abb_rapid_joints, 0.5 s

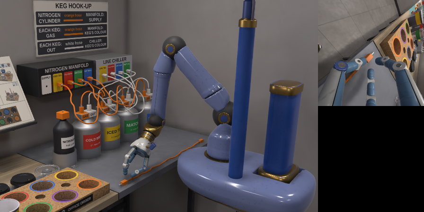R joints -14 36 -2 137 97 48 -112, 354 252 46, 0 74 -67, 87 33 37, 25, tips 0 -20 146, 18 10 147, -18 10 147. Torso joints 582. Base. Camera -568 1346 702, 56 -79 -26, -81 -58 2
MoveAbsJ [-14.5,36.3,-2.1,137.5,97.4,48.2,-111.7], vmax, fine, tool0;
g_MoveTo 24.9;
Set_thumb [0.0,-20.5,146.4];
Set_index [17.7,10.1,146.5];
Set_middle [-17.9,10.1,146.6];
Set_torso [581.7];
Set_base [0.0,0.0,0.0];

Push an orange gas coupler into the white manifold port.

MoveAbsJ [-18.2,37.5,-0.3,135.8,101.5,44.0,-110.8], vmax, fine, tool0;
Set_thumb [0.0,-20.0,146.7];
Set_index [17.2,9.9,146.4];
Set_middle [-17.1,9.5,145.9];
Set_base [0.2,0.0,0.0];
